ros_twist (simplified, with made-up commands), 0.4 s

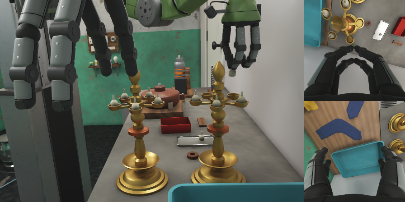R 386 -513 342, 0 0 -100, 0 100 0, 126, tips 18 -74 147, 18 74 147, -18 74 147, -18 -74 147. L 532 -60 290, -1 1 -100, -51 86 1, 0, tips 18 6 148, 18 -9 148, -18 -7 146, -18 5 146. Base. Camera 540 -766 391, -31 91 -27, 95 31 -6

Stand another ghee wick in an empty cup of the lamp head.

right_twist: {linear: {x: 0.000, y: 0.000, z: 0.000}, angular: {x: 0.00, y: 0.00, z: 0.00}}
right_gripper: {position: 0.126}
right_thumb: {thumb_x: 0.000, thumb_y: 0.000, thumb_z: 0.000}
right_index: {index_x: 0.000, index_y: 0.000, index_z: 0.000}
right_middle: {middle_x: 0.000, middle_y: 0.000, middle_z: 0.000}
right_ring: {ring_x: 0.000, ring_y: 0.000, ring_z: 0.000}
left_twist: {linear: {x: 0.012, y: -0.035, z: -0.064}, angular: {x: 0.00, y: 0.00, z: 0.00}}
left_gripper: {position: 0.000}
left_thumb: {thumb_x: 0.000, thumb_y: 0.000, thumb_z: 0.000}
left_index: {index_x: 0.000, index_y: 0.000, index_z: 0.000}
left_middle: {middle_x: 0.000, middle_y: 0.000, middle_z: 0.000}
left_ring: {ring_x: 0.000, ring_y: 0.000, ring_z: 0.000}
cmd_vel: {linear: {x: 0.000, y: 0.000}, angular: {z: 0.000}}
